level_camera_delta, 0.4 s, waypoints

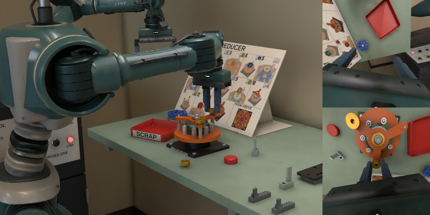R 142 440 1598, 1 100 1, -79 0 61, 24. L -28 330 1807, 0 100 0, -99 0 -11, 110. Base. Camera 554, -1 26 97, 100 4 0

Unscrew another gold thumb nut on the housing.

R501501500499498499510 L500500500 B500500500
